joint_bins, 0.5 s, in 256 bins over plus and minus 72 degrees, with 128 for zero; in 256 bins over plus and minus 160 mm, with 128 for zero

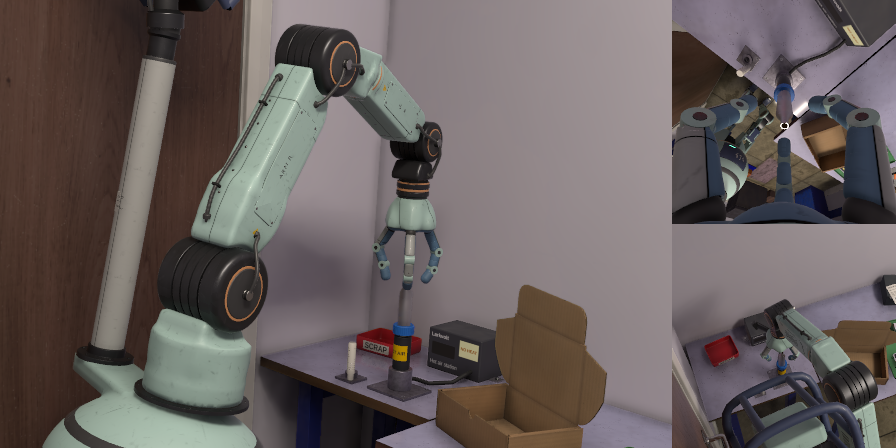R joints -21 17 94 -4 60 89, 452 175 217, 0 0 -100, 41 -91 0, 65, tips 0 -42 146, 35 20 146, -35 20 146. Torso joints 241. Base. Camera -690 -1282 633, 55 82 -17, 83 -55 6

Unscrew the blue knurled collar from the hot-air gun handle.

128 131 131 128 122 128 126 128 128 128 128 128 128 128 128 128 128 128 128 128
